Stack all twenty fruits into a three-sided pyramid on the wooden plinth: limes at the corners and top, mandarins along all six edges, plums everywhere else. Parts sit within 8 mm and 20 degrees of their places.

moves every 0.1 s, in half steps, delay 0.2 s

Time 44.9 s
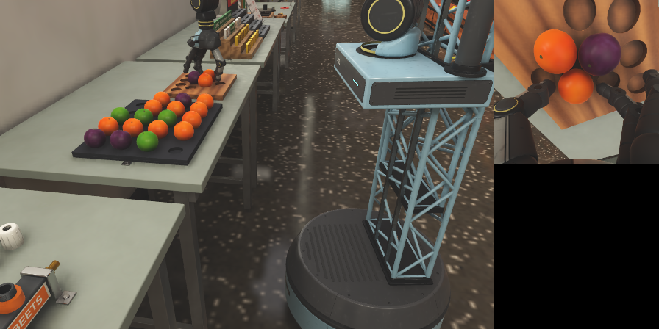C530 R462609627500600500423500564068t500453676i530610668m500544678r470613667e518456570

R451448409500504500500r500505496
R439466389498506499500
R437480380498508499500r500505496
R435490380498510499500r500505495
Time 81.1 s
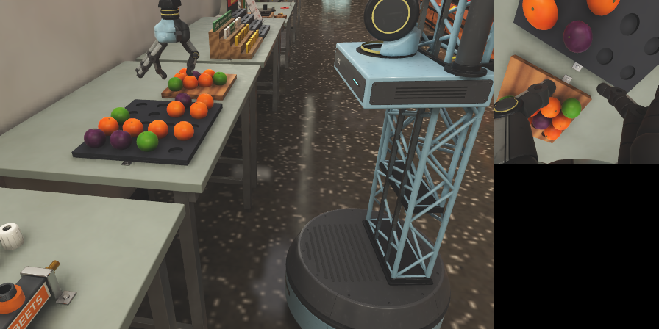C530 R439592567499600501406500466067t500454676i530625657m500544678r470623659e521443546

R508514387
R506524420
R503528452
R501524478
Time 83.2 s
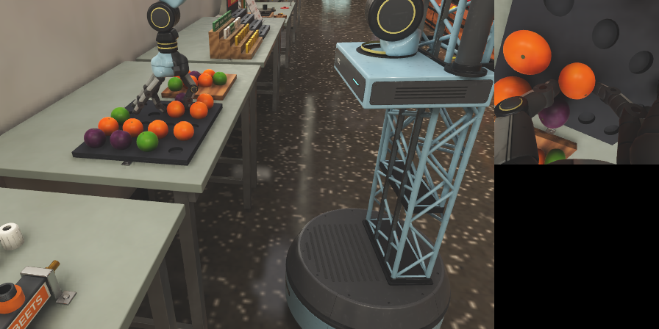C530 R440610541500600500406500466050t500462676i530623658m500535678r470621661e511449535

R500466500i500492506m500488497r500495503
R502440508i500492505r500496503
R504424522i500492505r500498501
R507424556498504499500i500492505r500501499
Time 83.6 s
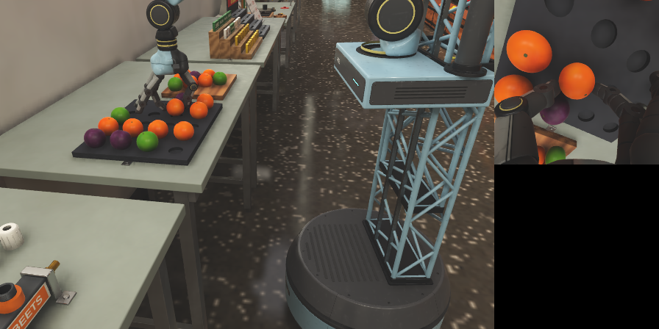C530 R440606541500600500406500466047t500463676i530612666m500534678r470609670e514446535

R507434590496510498500i500492505
R509456616496514498500i500492504r500496502
R511474624496514498500i500492504r500495503
R513490625495516497500i500494503r500494503
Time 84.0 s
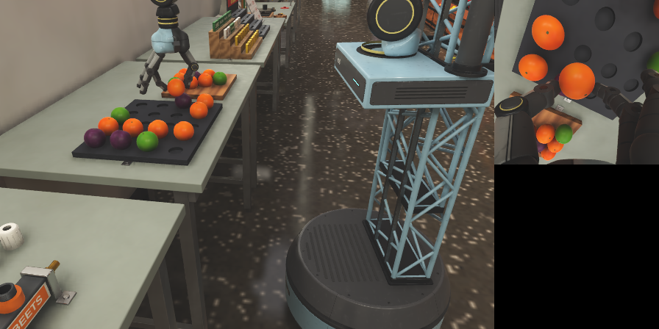C530 R442593551500600499405500468047t500463676i530604672m500534678r470608670e521441539

R512498626494518499500i500496502r500495503
R513502629496518500500
R514502627496518500500r500496502
R512500626496520500500r500498501
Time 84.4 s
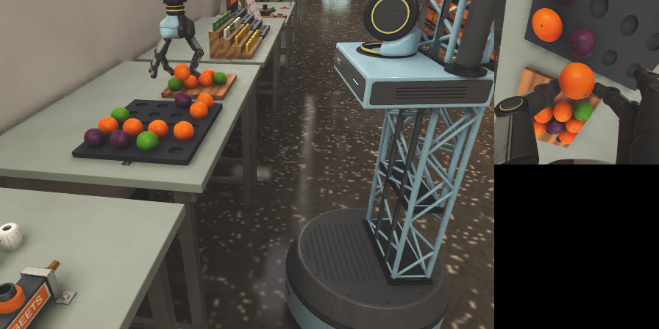C530 R444590577501600496402500479047t500463676i530596676m500534678r470602673e524442552

R513502629496520500500
R513502629496520500500r500499500
R514502627496520500500
R513508625496520500500
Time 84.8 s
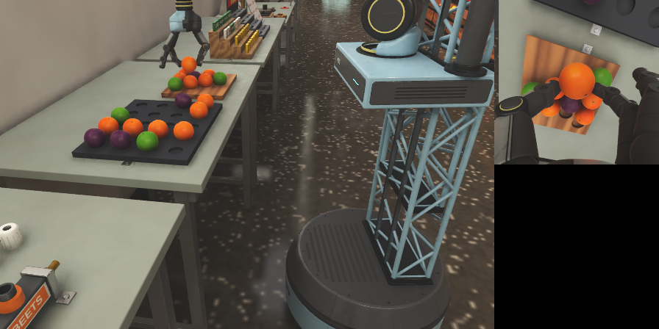C530 R447590606500600492400500495047t500463676i530595676m500534678r470599675e525449569

R513516620496518500500r500497501
R510528605497516501500
R508536583497514501500
R505540550497512501500
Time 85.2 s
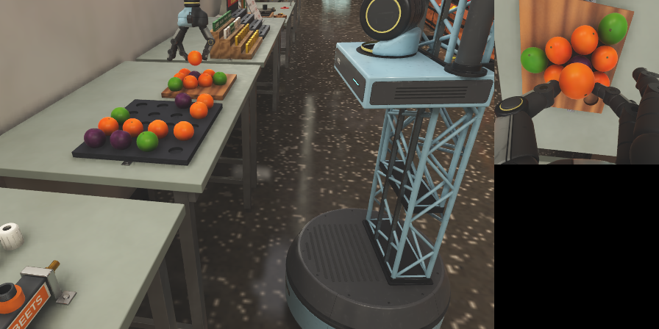C530 R450592632499599488400500508047t500463676i530595676m500534678r470596676e524459582

R502536526499510502500
R502522508
R502506501502504501500
R501498498500502500500
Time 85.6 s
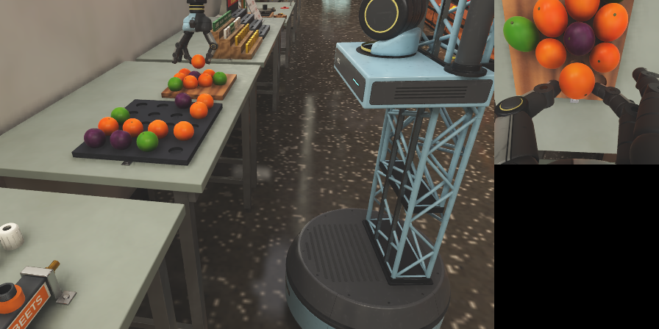C530 R451600641498599486401500516047t500463676i530595676m500534678r470595676e523465588

hold
hold
R499516497
R498532495
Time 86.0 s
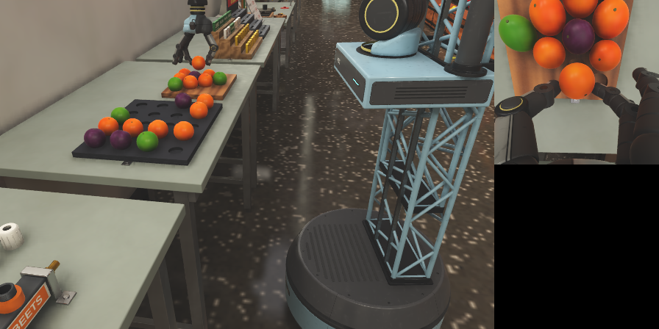C530 R451600641498599486402500517047t500463676i530595676m500534678r470595676e523465588

R499544493
R498540495t500506499m500491498
R500530496t500502500m500497500
R499518497t500499500m500501500
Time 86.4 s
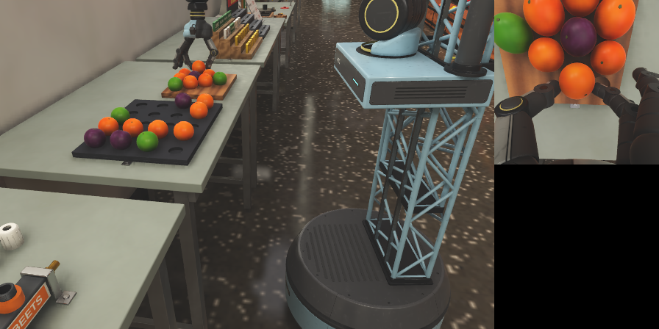C530 R451606641498599486402500517047t500463676i530595676m500534678r470595676e522468589

R501506498
Rt500499500m500501500
Rt500499500
Rt500496500m500503500
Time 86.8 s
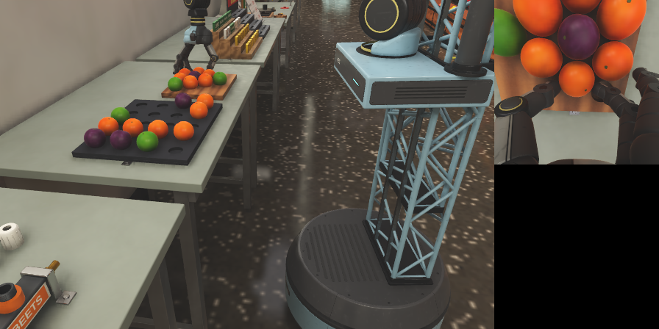C530 R451610640498599486402500517050t500462676i530595676m500535678r470595676e520470590

Rt500493500i500510495m500506500r500510495
R500490500t500495500i500517491r500517491
R500472500i500517490r500517490
R496452491i500516489r500516489
R488436471i500514490r500514490
